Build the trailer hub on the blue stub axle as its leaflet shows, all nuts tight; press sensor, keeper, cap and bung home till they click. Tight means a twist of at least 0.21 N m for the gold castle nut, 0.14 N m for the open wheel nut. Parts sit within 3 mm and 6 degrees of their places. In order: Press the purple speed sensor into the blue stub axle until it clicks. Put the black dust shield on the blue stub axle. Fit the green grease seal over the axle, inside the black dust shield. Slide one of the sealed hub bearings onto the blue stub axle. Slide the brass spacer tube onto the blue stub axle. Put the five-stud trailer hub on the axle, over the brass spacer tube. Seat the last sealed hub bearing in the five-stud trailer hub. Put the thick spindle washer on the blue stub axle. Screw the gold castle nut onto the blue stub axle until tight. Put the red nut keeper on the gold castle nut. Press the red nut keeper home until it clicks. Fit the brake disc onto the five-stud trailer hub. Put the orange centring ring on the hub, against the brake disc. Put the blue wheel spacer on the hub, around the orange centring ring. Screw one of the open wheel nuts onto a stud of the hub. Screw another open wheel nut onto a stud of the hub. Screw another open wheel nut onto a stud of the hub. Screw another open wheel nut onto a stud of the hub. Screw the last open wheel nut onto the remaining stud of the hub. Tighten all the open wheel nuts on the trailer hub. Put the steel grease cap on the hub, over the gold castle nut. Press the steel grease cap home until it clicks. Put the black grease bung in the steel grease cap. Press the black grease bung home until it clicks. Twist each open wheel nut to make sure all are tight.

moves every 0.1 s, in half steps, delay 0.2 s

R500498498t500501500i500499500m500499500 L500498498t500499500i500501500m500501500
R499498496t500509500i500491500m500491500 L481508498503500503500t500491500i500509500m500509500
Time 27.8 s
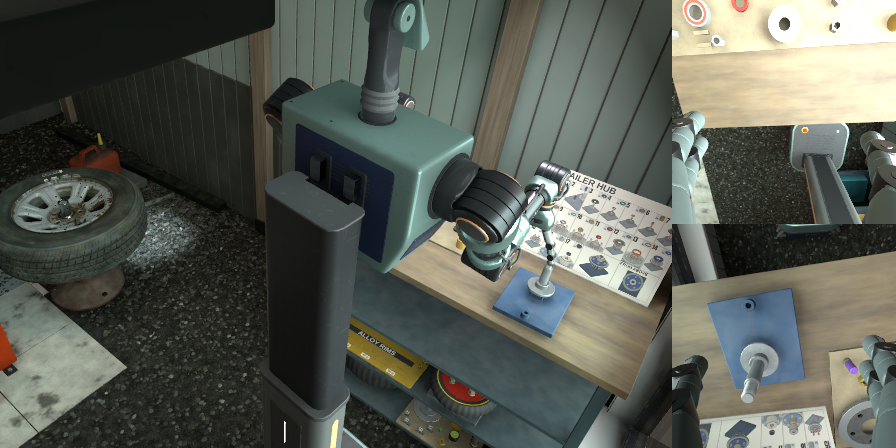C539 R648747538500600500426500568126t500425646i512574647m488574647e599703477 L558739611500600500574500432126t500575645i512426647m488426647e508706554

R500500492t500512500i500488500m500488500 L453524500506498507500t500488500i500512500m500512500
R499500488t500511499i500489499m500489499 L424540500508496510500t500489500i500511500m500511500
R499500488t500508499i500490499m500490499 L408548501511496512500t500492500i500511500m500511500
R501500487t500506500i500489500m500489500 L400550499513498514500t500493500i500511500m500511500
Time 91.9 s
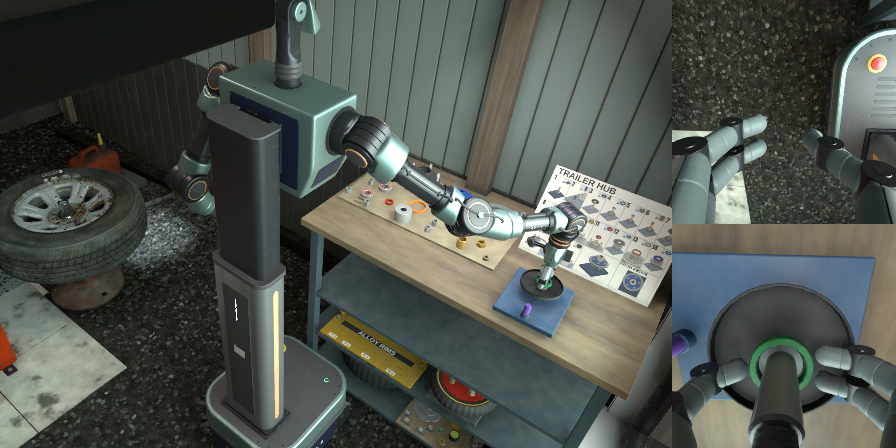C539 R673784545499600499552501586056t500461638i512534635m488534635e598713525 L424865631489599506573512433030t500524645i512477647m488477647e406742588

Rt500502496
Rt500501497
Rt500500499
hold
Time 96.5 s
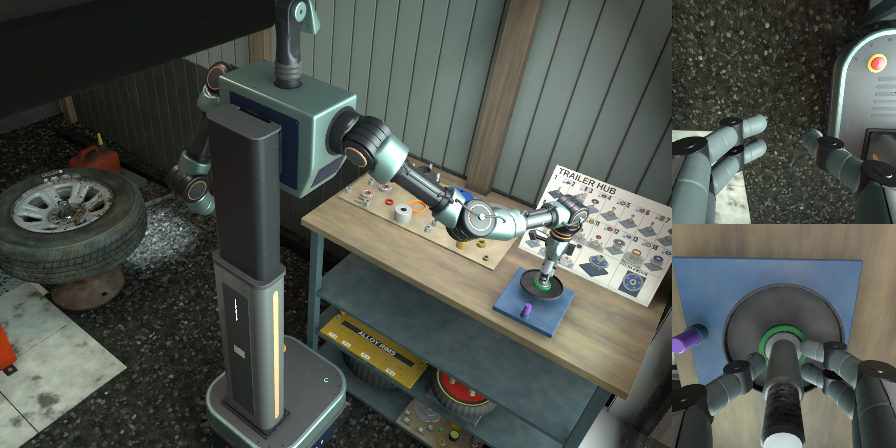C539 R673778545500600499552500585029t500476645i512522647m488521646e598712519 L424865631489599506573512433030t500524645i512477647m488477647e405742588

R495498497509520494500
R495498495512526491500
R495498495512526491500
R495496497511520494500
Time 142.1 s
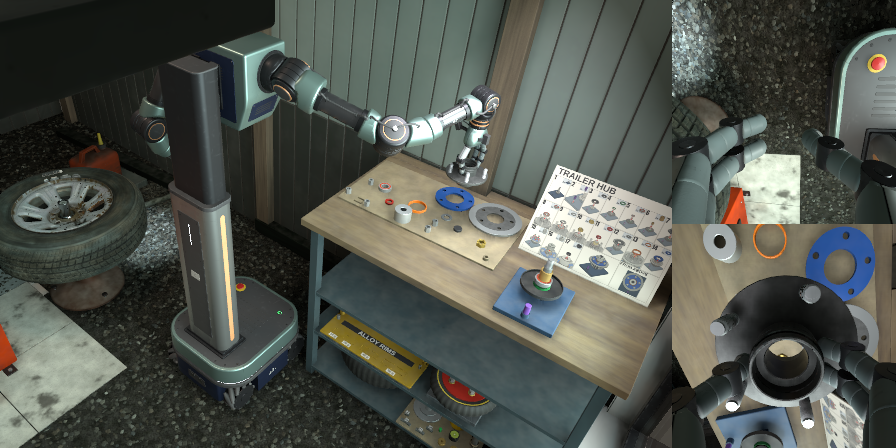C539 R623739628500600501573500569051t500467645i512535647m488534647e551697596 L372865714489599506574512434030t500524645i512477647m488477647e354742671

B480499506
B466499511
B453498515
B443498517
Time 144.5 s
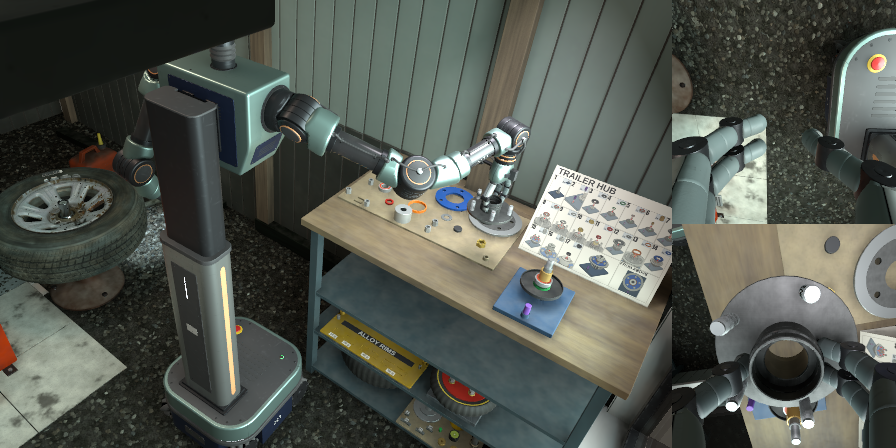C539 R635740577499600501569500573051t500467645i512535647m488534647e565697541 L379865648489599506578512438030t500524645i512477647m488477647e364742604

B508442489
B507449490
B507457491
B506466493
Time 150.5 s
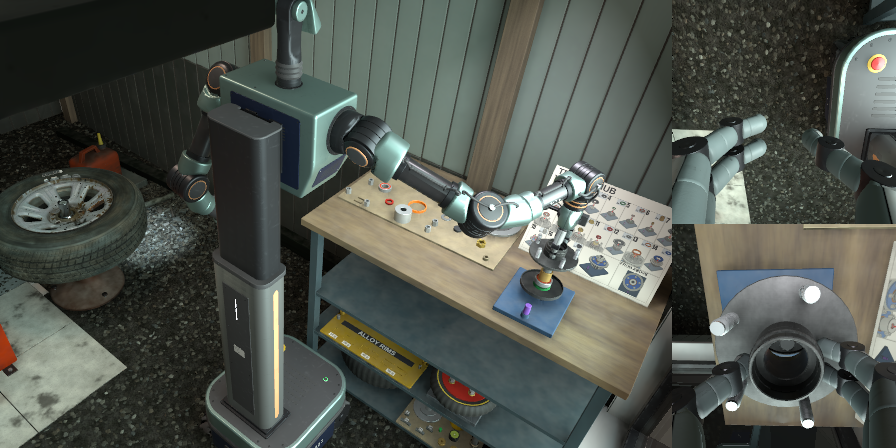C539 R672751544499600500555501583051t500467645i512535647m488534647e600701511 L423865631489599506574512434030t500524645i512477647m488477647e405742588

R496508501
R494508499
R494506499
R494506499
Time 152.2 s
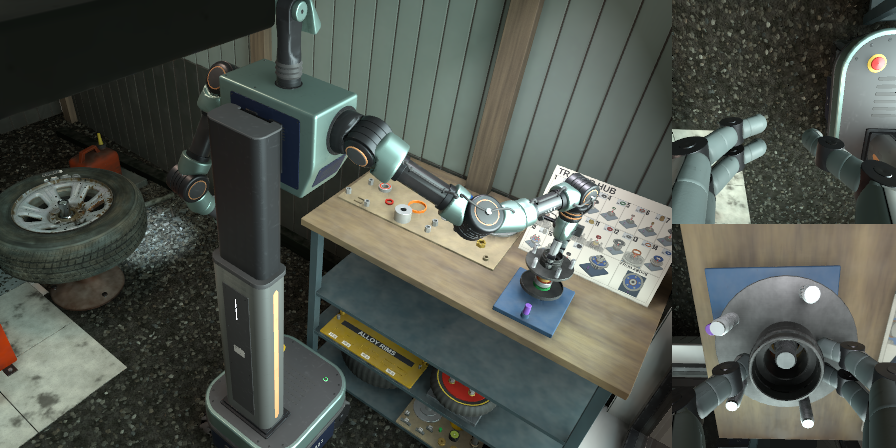C539 R673760544499600500555501583051t500467645i512535647m488534647e599705513 L423865631489599506574512434030t500524645i512477647m488477647e405742588

R496510499500502500500
R496510499
R494510501
R494512499
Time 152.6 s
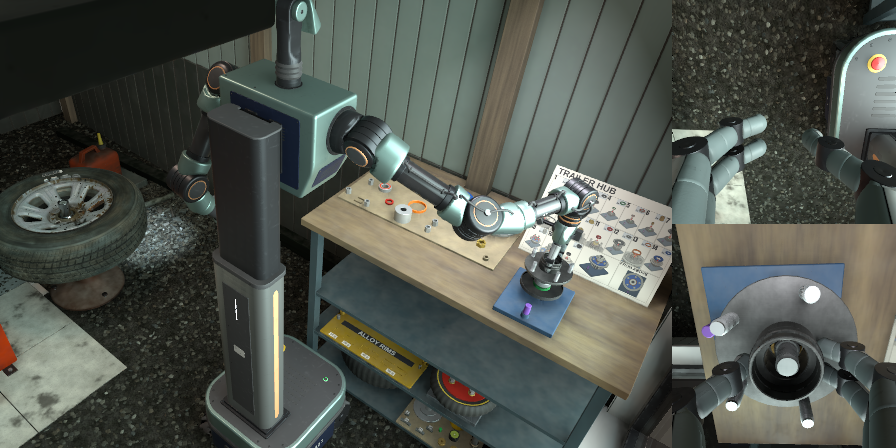C539 R673764544499600500556501583051t500467645i512535647m488534647e599706514 L423865631489599506574512434030t500524645i512477647m488477647e405742588

R494512501
R496514499
R494506499
hold
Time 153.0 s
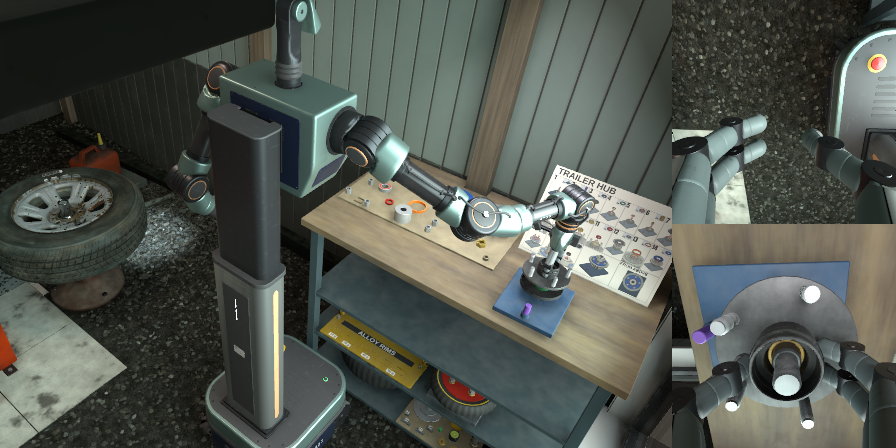C539 R673770544499600500556501583051t500467645i512535647m488534647e598708516 L423865631489599506574512434030t500524645i512477647m488477647e405742588

hold
R496494499t500530490i500474492m500475493
Rt500511498i500491499m500491499
Rt500499500i500501500m500501500
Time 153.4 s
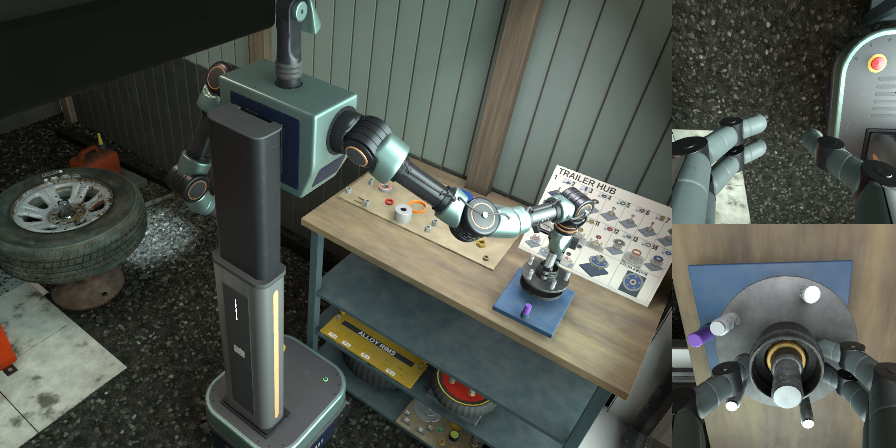C539 R673771544499600500556501583051t500467645i512535647m488534647e598709516 L423865631489599506574512434030t500524645i512477647m488477647e405742588

Rt500498500i500502500m500502500
Rt500497500i500503500m500503500
Rt500497500i500503500m500503500
Rt500495500i500504500m500504500
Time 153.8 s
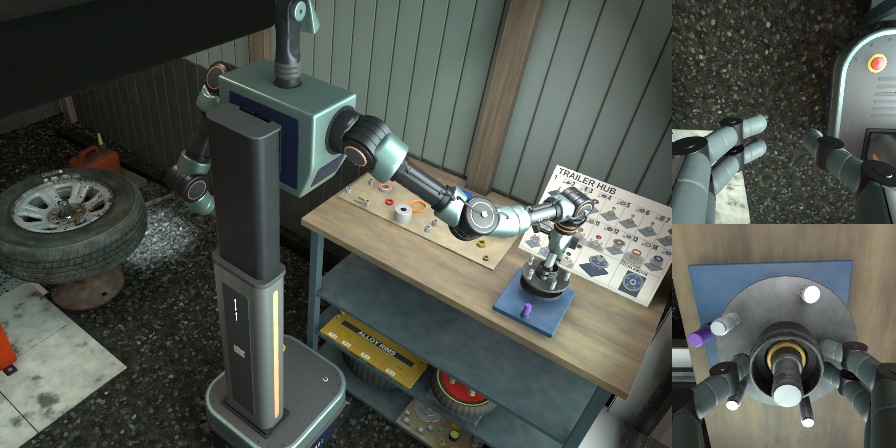C539 R673771544499600499556501583056t500464645i512538647m488537647e598709517 L423865631489599506574512434030t500524645i512477647m488477647e405742588

hold
Ri500501500m500501500
hold
R496492501
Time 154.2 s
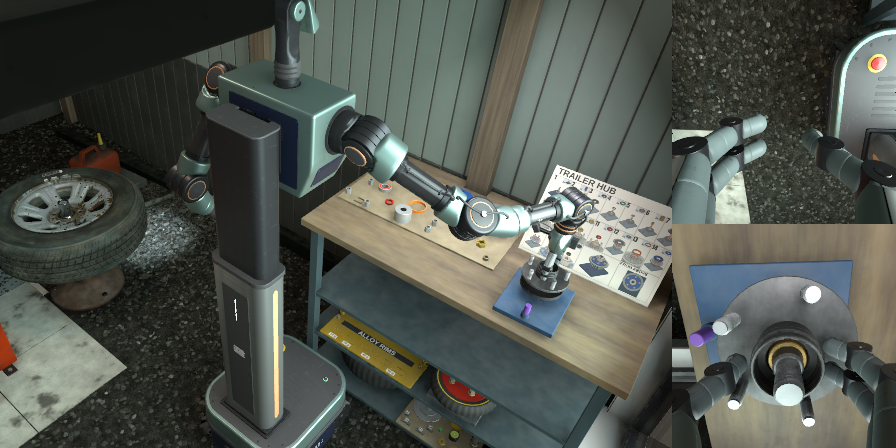C539 R672771544499600500556501583065t500459645i512541647m488541647e598709517 L423865631489599506574512434030t500524645i512477647m488477647e405742588

R496464501
R494432501
R486414513
R474418532500498500500
R455458559500492500500
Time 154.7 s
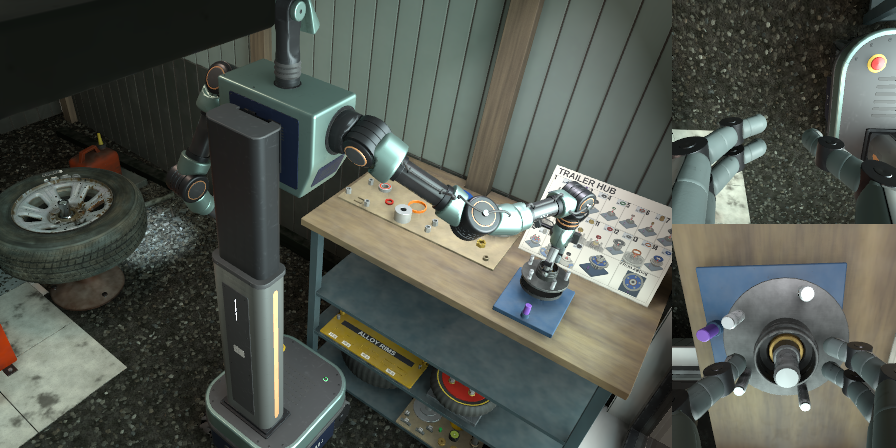C539 R672764544499600499556501583065t500459645i512541647m488540647e599706515 L423865631489599506574512434030t500524645i512477647m488477647e405742588

R439502579500486500500
R430526593500484502500
R434526592500486500500
R432524594502486500500
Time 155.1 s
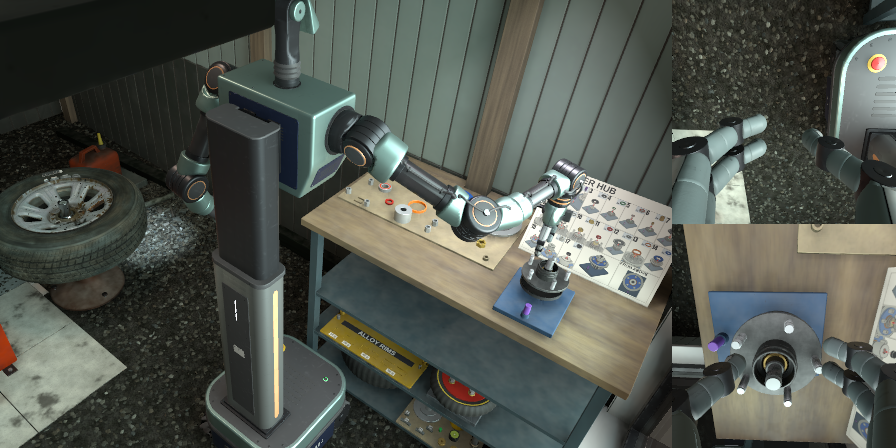C539 R664756555500600499551501586065t500459645i512541647m488540647e598707513 L423865631489599506574512434030t500524645i512477647m488477647e405742588

R432524593502486500500
R432526591500486500500
R432526591500486500500
R434524590500486500500
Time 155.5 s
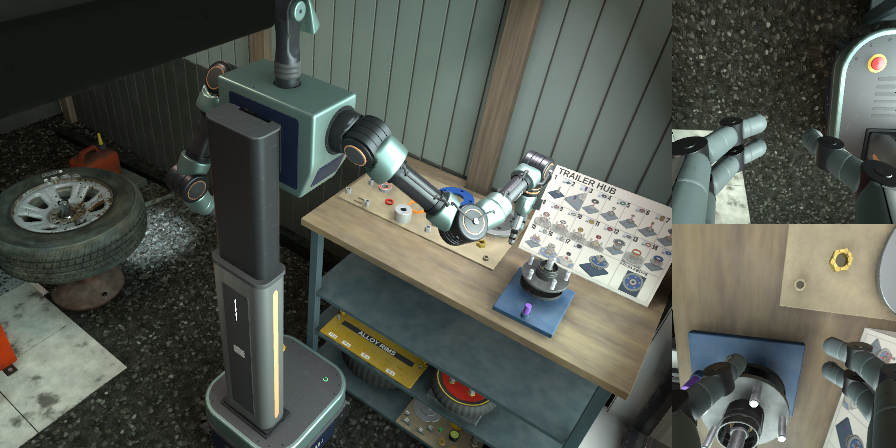C539 R651761575500600500542500591065t500459645i512541647m488540647e594718522 L423865631489599506574512434030t500524645i512477647m488477647e405742588

R434524590500486500500
R434526590500486500500
R432526593502486500500
R432526591502486500500
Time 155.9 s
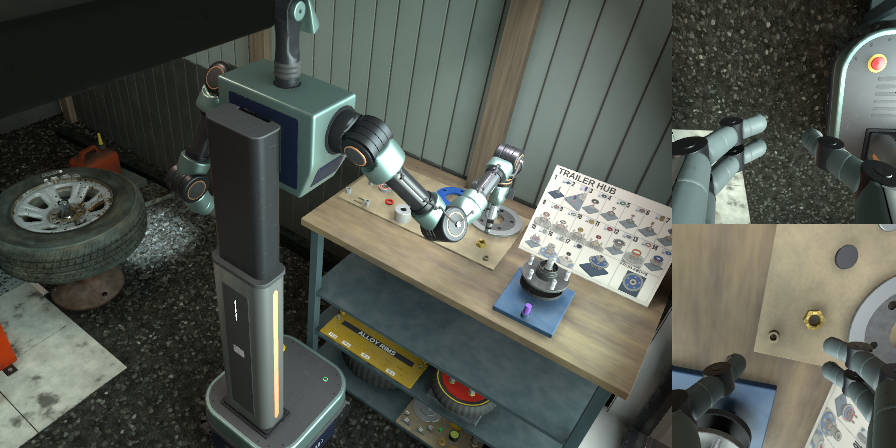C539 R637767594500600499533501595065t500459645i512541647m488540647e585729538 L423865631489599506574512434030t500524645i512477647m488477647e405742588

R433526588500486500500
R432526591500486500500
R434526590500486500500
R436526590502486500500
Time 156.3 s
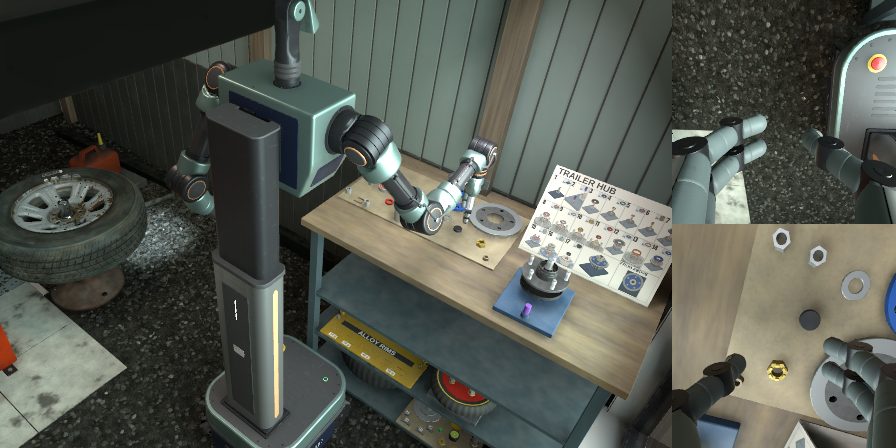C539 R623773614500600500523500597065t500459645i512541647m488540647e574736556 L423865631489599506574512434030t500524645i512477647m488477647e405742588

R434526590502486500500
R434526590502486500500
R435526588500486500500
R434526590500486500500
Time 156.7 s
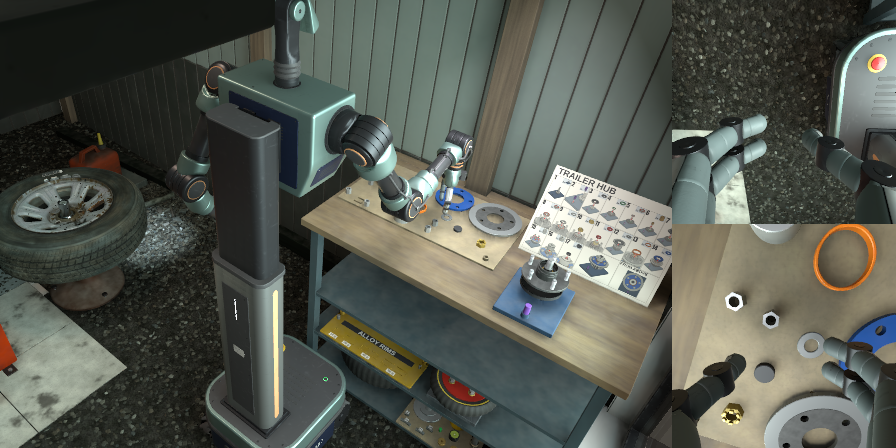C539 R610779634500600500513500599065t500459645i512541647m488540647e562736572 L423865631489599506574512434030t500524645i512477647m488477647e405742588

R435524588502486500500
R445520575502488500500
R455516559502492500500
R476508530502496500500
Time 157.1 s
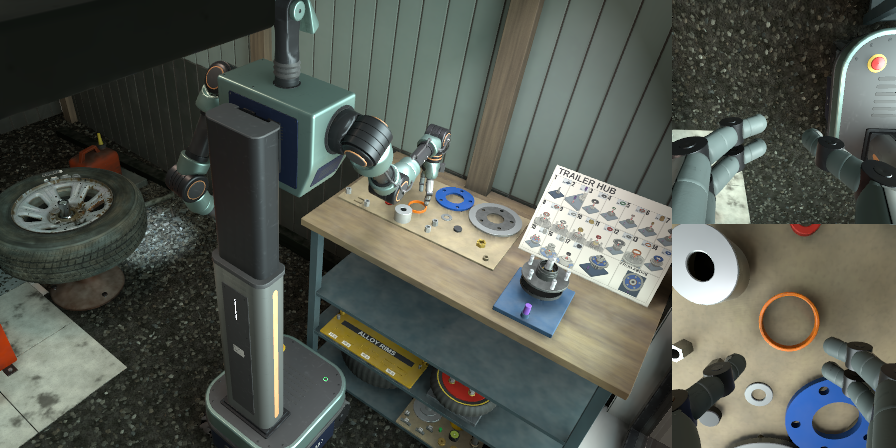C539 R597785652500600500503500600065t500459645i512541647m488540647e553731586 L423865631489599506574512434030t500524645i512477647m488477647e405742588

R491502508
hold
hold
hold
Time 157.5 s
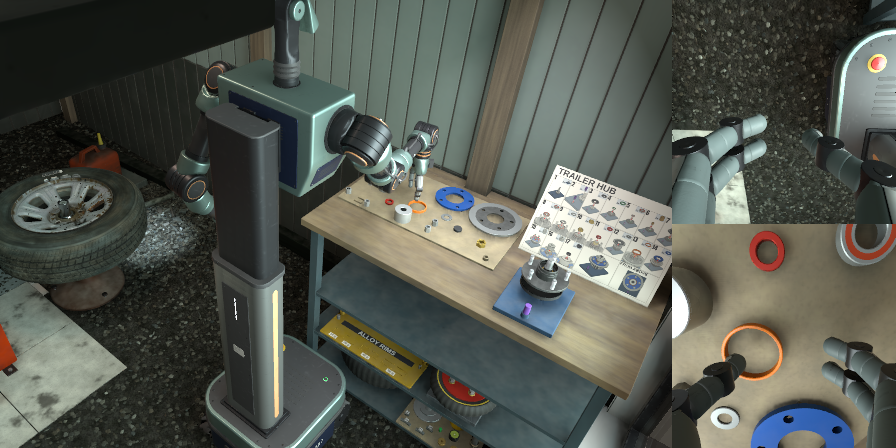C539 R590788661500600500498500600065t500459645i512541647m488540647e551727592 L423865631490599506574512434030t500524645i512477647m488477647e405742588

hold
R503502497
R505504495
R505502495
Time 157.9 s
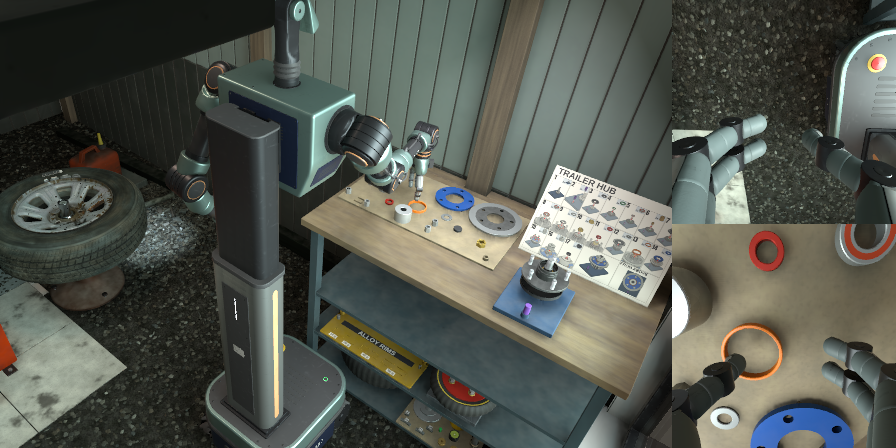C539 R591788661500600500498500600065t500459645i512541647m488540647e551727592 L423865631490599506574512434030t500524645i512477647m488477647e405742588

hold
hold
hold
B500504500
B500516500
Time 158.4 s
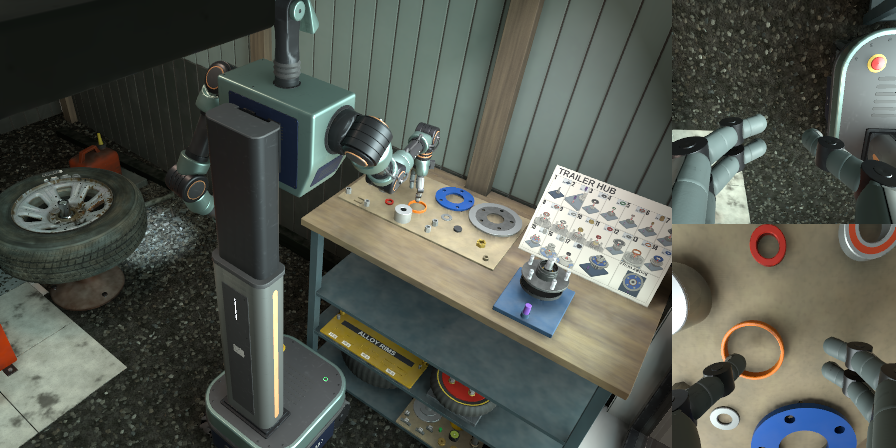C539 R591789660500600500498500600065t500459645i512541647m488540647e552727591 L423865631490599506574512434030t500524645i512477647m488477647e405742588

B499532499
R493496504 B499546499
B499554499
B499555500
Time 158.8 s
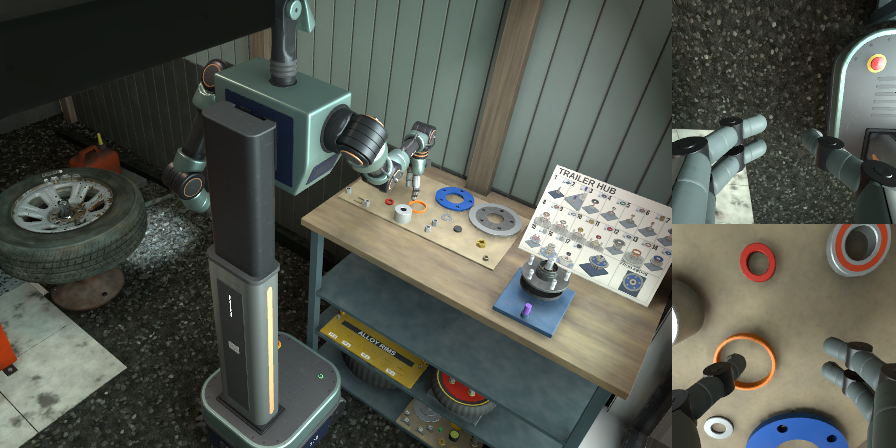C539 R586789664499600501499499600065t500459645i512541647m488540647e547727595 L417864635489599507574513434030t500524645i512477647m488477647e400742592

B499549500
R507500492500500500500 B499536500
R509500492 B499518500
hold
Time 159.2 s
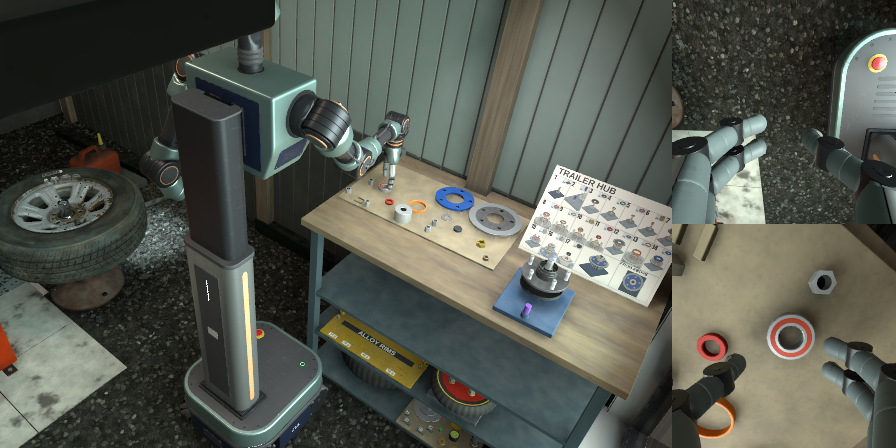C539 R566788679501600500499500600065t500459645i512541647m488540647e529727608 L397865650490599506574511433030t500524645i512477647m488477647e382742605

hold
hold
L498500500
hold
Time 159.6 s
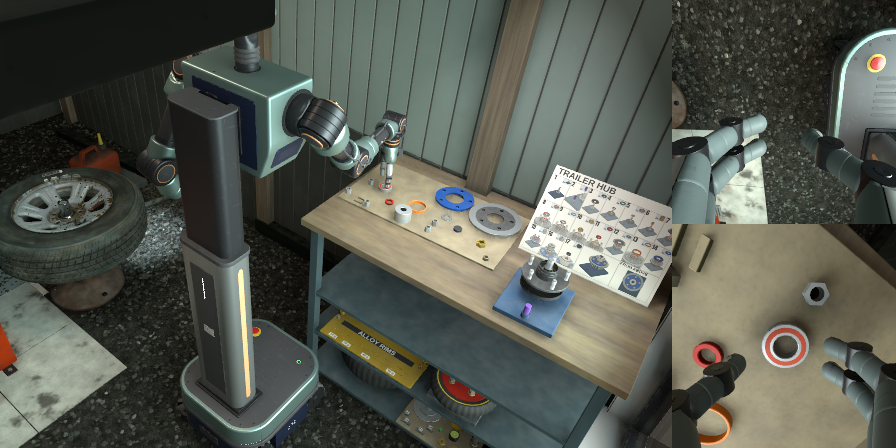C539 R566789679500600500499500600065t500459645i512541647m488540647e525727610 L397865650489599506574512434030t500524645i512477647m488477647e378742607

hold
hold
hold
hold
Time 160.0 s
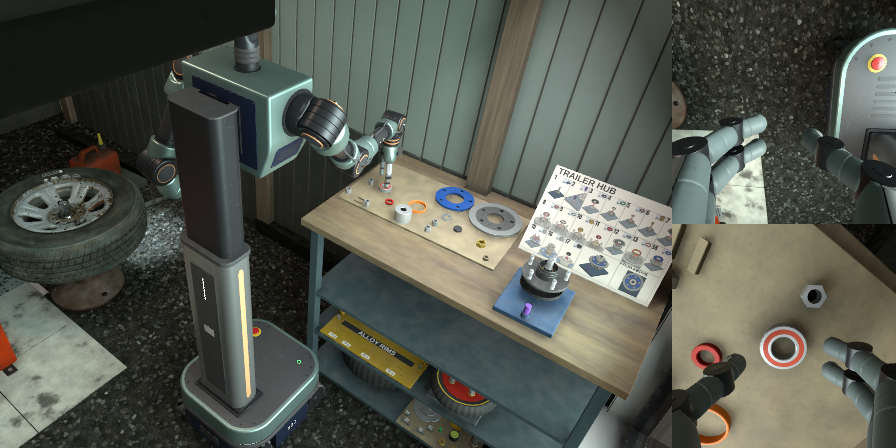C539 R565788680500600500499500600065t500459645i512541647m488540647e525727611 L396865650490599506574512433030t500524645i512477647m488477647e378742608

hold
R502498498t500501500
Rt500506500i500496500m500496500
R502496498t500501500i500498500m500499500
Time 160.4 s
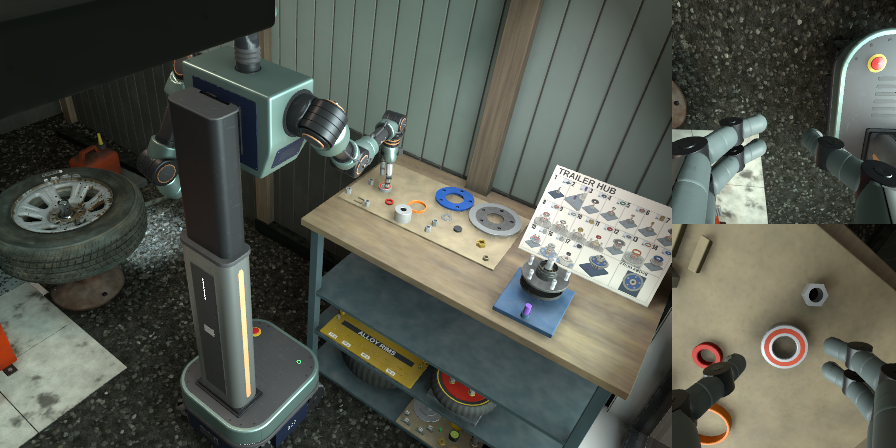C539 R565788680500600500499500600065t500459645i512541647m488540647e525727611 L396865650489599506574512433030t500524645i512477647m488477647e378742608

hold
hold
hold
hold
hold
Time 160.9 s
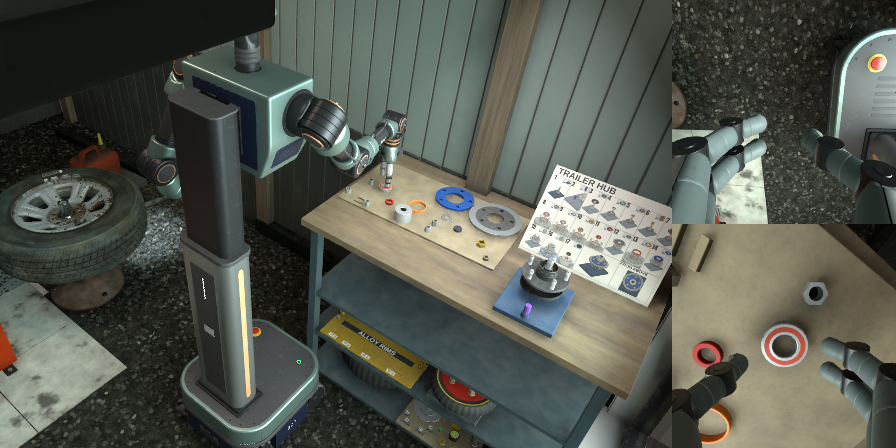C539 R565788680500600500499500600062t500460645i512539647m488539647e525727610 L396865650490599506574512434030t500524645i512477647m488477647e378742608

hold
hold
R498498498
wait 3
R499516496
R499532496
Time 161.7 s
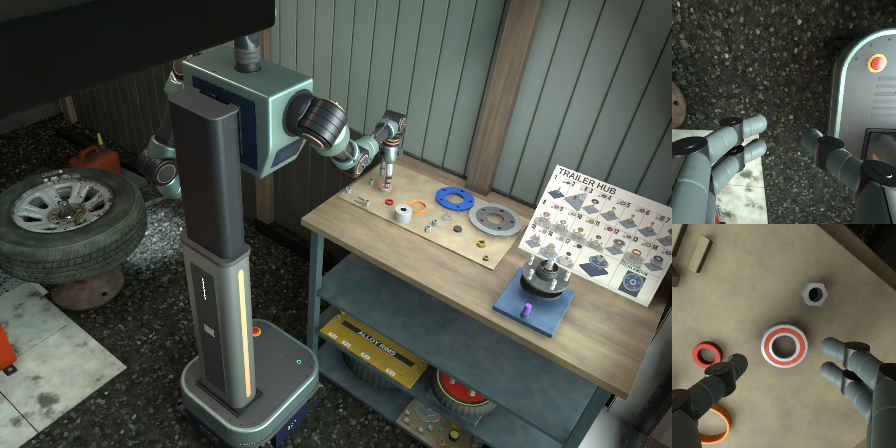C539 R565788680500600500499500600062t500460645i512539647m488539647e525727611 L396865650490599506574512434030t500524645i512477647m488477647e378742608

R501538494
R501530496
R500518498
hold
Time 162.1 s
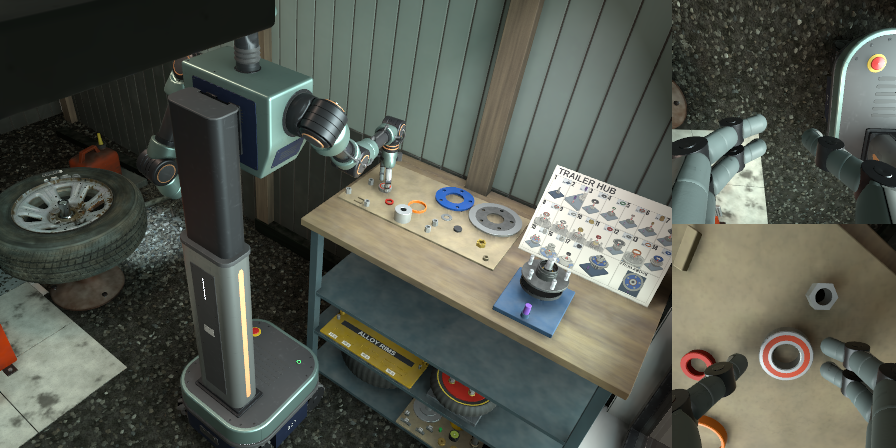C539 R565795679500600500499500600062t500460645i512539647m488539647e526727610 L396865650490599506574512434030t500524645i512477647m488477647e378742608

hold
hold
Rt500508501i500492500m500492500
Rt500512501i500488500m500488500
Rt500512500i500488500m500488500
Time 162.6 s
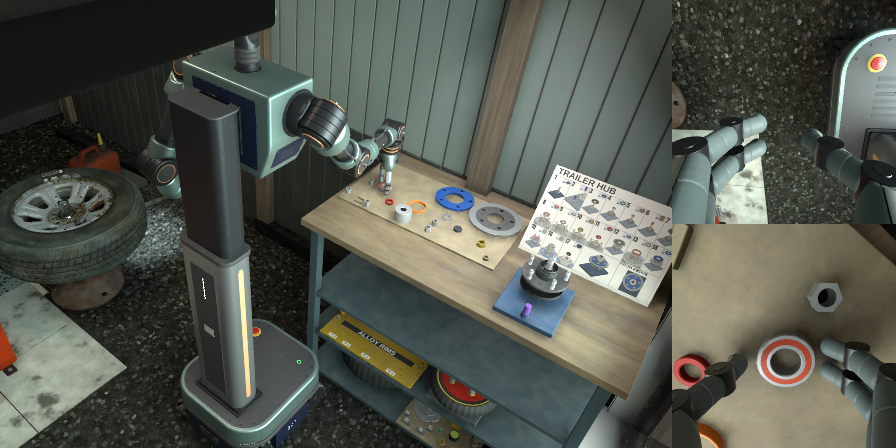C539 R565796679500600500499500600061t500460645i512539647m488539647e526727610 L396865650490599506574512434030t500524645i512477647m488477647e378742608

Rt500512500i500487500m500487500
Rt500504499i500498499m500497499
Rt500510497i500494498m500493498
Rt500517494i500489496m500489496
Rt500517494i500488496m500487496
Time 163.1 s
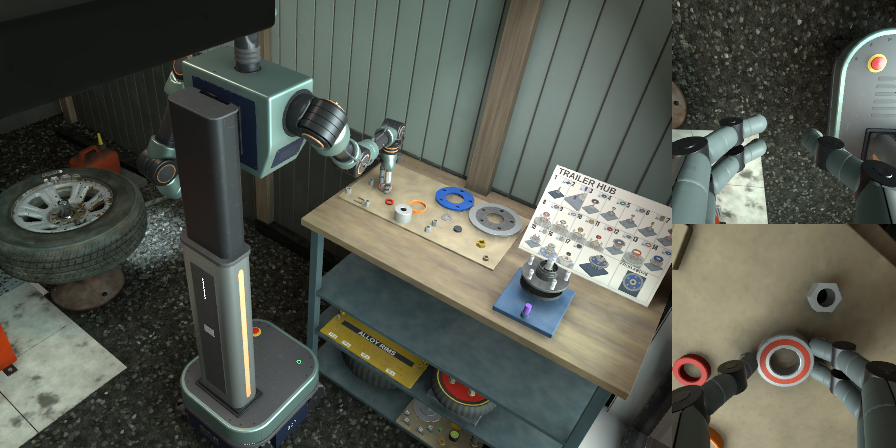C539 R565796679500600500499500600043t500469647i512529648m488530648e526727611 L396865650490599506574512434030t500524645i512477647m488477647e378742608

Rt500518494i500485496m500485496
hold
hold
R513482477500504500500
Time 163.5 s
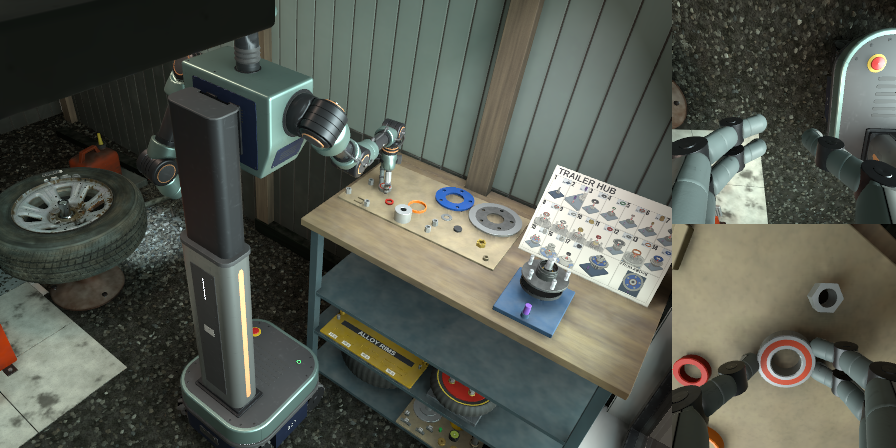C539 R565796679500600500499500600041t500471645i512529647m488530647e526727610 L396865650490599506574512434030t500524645i512477647m488477647e378742608

R531466454500506500500
R549462432500510500500
R558464418500512502500
R562466409500512502500
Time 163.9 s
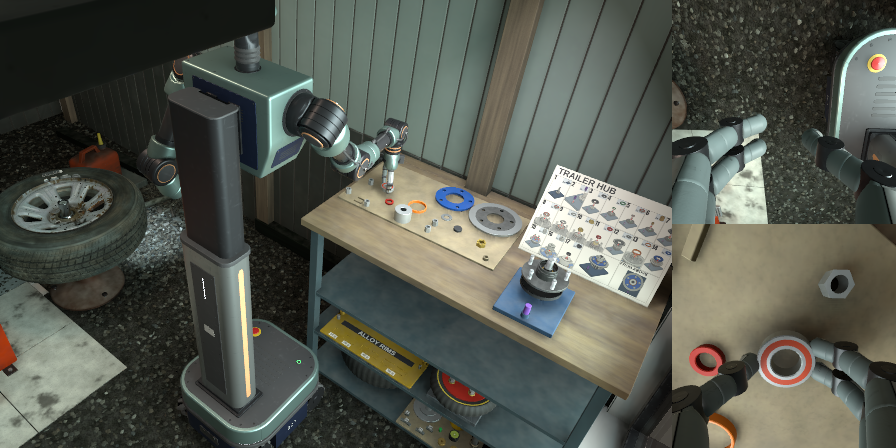C539 R568793675500600500501500600041t500471645i512529647m488530647e526730607 L396865650490599506574512433030t500524645i512477647m488477647e378742608

R564466408500512500500
R564468408500512500500
R562468411500514500500
R562468411500514500500
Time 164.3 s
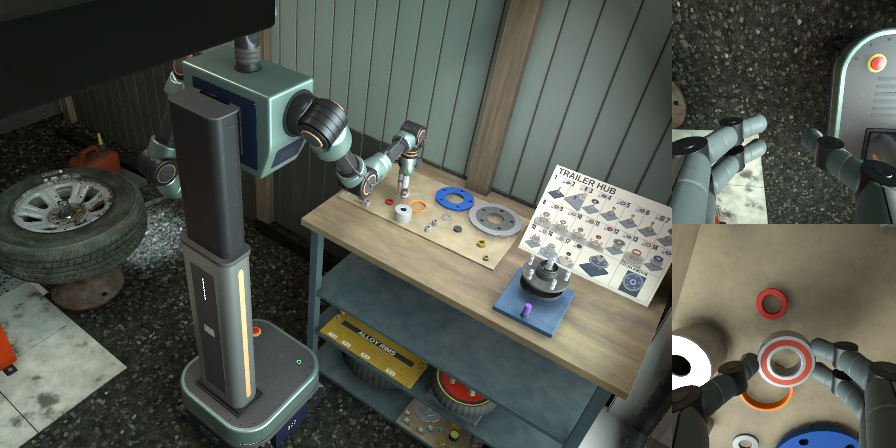C539 R581786657500600501510499600041t500471645i512529647m488530647e533736594 L396865650490599506574512434030t500524645i512477647m488477647e378742608

R562466409498512500500
R562466409498512500500
R564466408500514500500
R564466408500514500500
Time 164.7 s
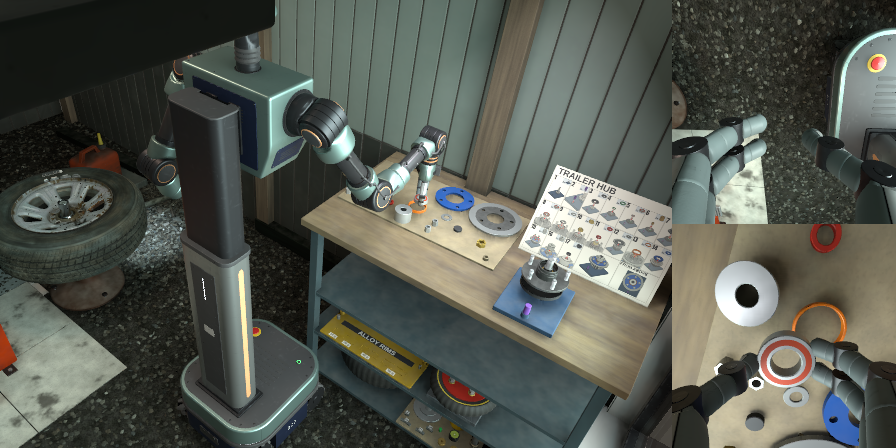C539 R594780638500600501519500598041t500471645i512529647m488530647e543737579 L396865650490599506574512434030t500524645i512477647m488477647e378742608

R564466408500514500500
R562466409500512500500
R562468409500514500500
R562466411498514500500
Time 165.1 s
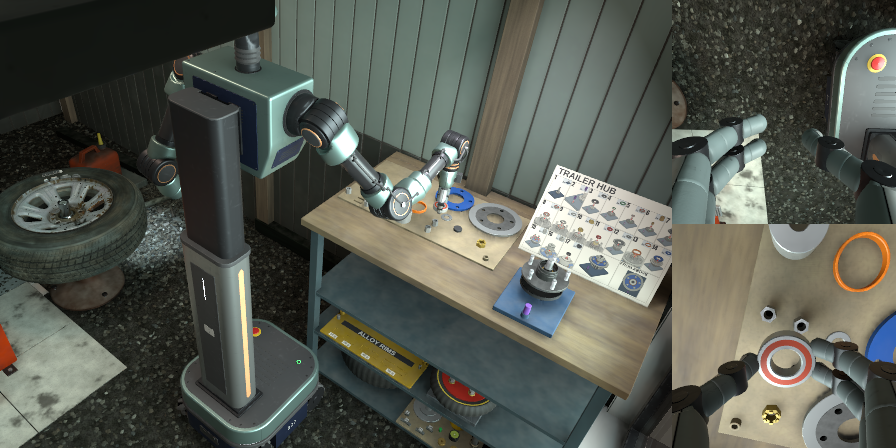C539 R607773619500600501529499596041t500471645i512529647m488530647e555733562 L396865650489599506574512434030t500524645i512477647m488477647e378742608

R562466411498512500500
R561466411500512500500
R560466409500514498500
R559466412500514498500
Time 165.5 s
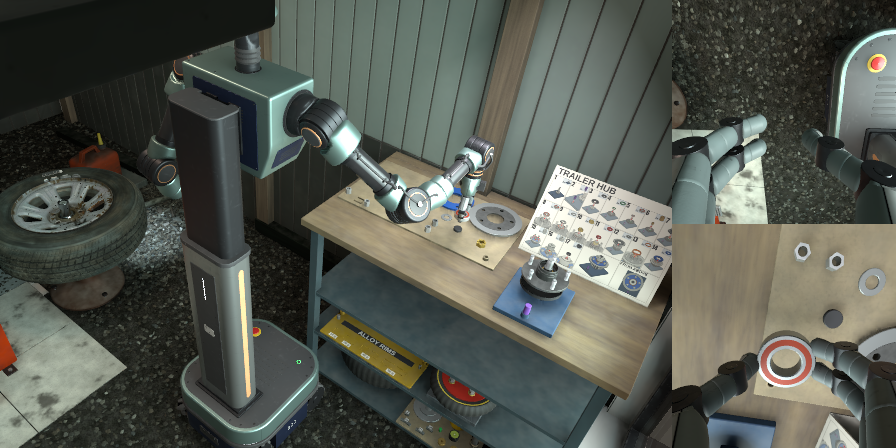C539 R621767600499600500537500593041t500471645i512529647m488530647e564723547 L396865650489599506574512434030t500524645i512477647m488477647e378742608

R561466411500512498500
R561466411500512500500
R559466414500512500500
R551470425500512498500
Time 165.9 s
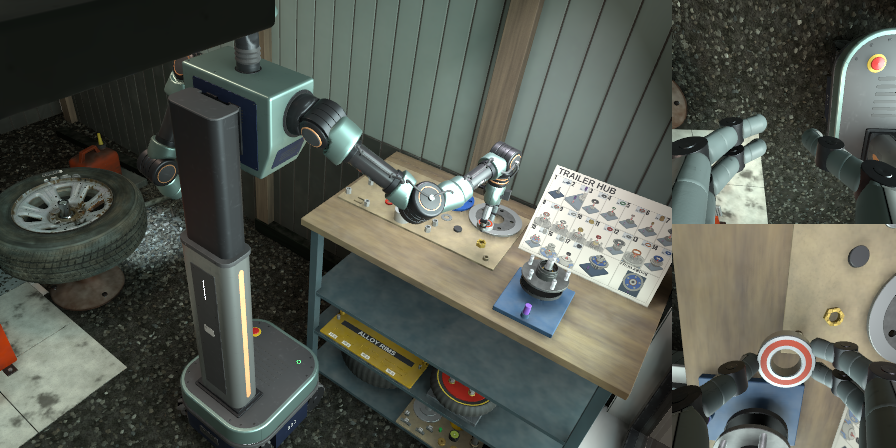C539 R634760581500600500546500589041t500471645i512529647m488530647e570711536 L396865650489599506574512434030t500524645i512477647m488477647e378742608

R539476442500508498500
R520484469
R504492489
hold
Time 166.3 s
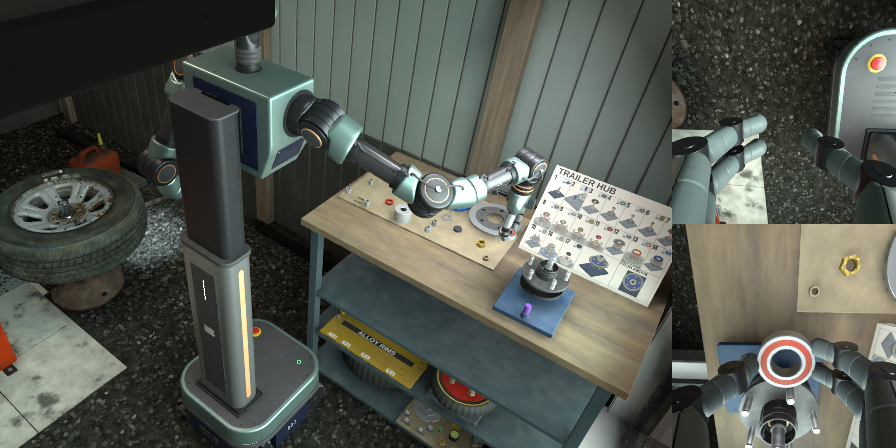C539 R646755565500600501553500585041t500471645i512529647m488530647e573703533 L396865650489599506574512434030t500524645i512477647m488477647e378742608

hold
hold
R498496500500502500500
R496496501 B500496500
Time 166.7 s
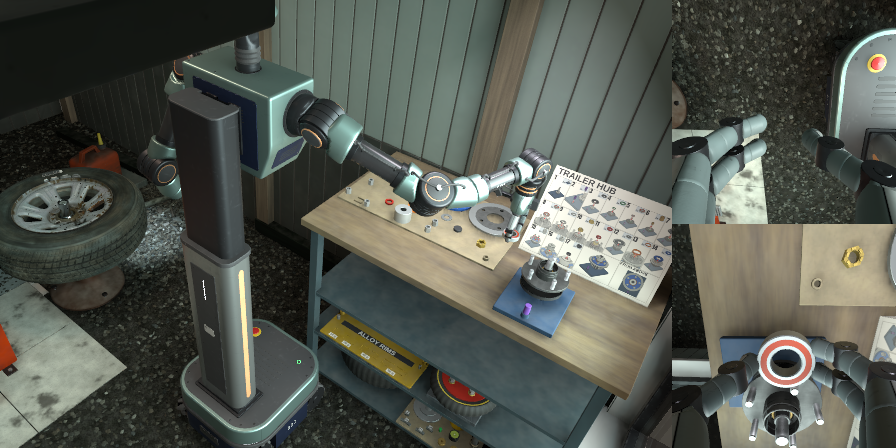C539 R646754564500600500553500585041t500471645i512529647m488530647e573703533 L396865650489599506574512434030t500524645i512477647m488477647e378742608

B500484500
B501468500
B501454500
B501446500
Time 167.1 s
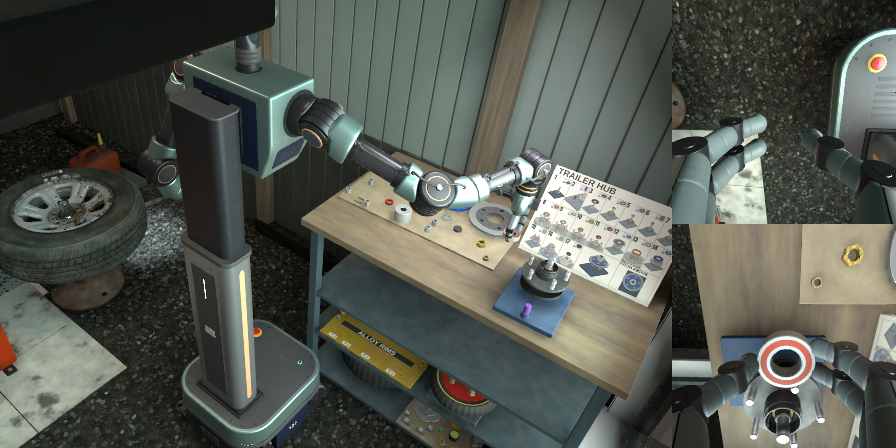C539 R647754563500600500554500584041t500471645i512529647m488530647e575703532 L398865649490599506574511433030t500524645i512477647m488477647e380742606

R509506492 B500444499
B500450499
B500463500
B501481500
